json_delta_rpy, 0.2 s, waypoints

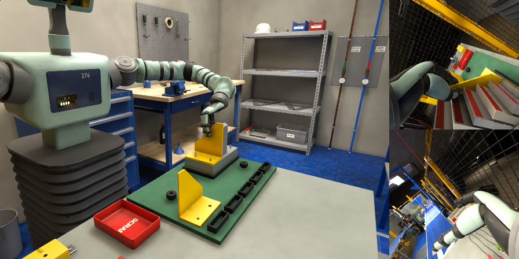R 387 -234 523, 82 57 -7, 57 -82 -2, 81, tips 13 -10 103, 18 89 104, 3 90 105. L 495 212 140, 24 -33 -91, 10 94 -31, 0, tips 13 -34 104, 17 -46 105, 3 -46 105. Base. Camera 880 -461 401, -53 80 -30, 83 55 0

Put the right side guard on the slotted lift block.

{"right": {"position": {"x": 0.3, "y": 0.2, "z": 0.0}, "rotation": {"roll": 0.1, "pitch": 0.0, "yaw": 0.0}}, "left": {"position": {"x": 0.2, "y": -0.5, "z": 0.0}, "rotation": {"roll": 0.0, "pitch": 0.1, "yaw": 0.0}, "grip": 0.01, "thumb": {"thumb_x": 0.0, "thumb_y": 0.1, "thumb_z": 0.0}, "index": {"index_x": 0.0, "index_y": -0.1, "index_z": 0.1}}, "base": {"forward": -0.1, "left": 0.0, "turn_left": 0.0}}
